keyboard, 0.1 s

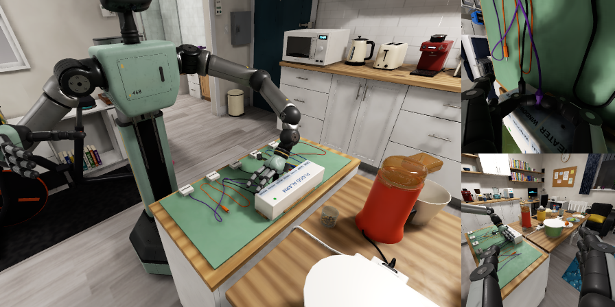R -407 243 441, 98 15 -10, -9 -8 -99, 126, tips 0 -75 145, 23 74 147, 0 74 147, -23 74 147. L 104 583 658, -47 72 -51, 56 69 45, 5, tips 0 13 128, 23 -77 145, 0 -9 130, -23 -77 146. Base. Camera 624, -2 53 85, 100 4 0

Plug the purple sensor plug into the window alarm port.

L> a1 w1 x5 thumb 0 10 7 middle 0 -15 13
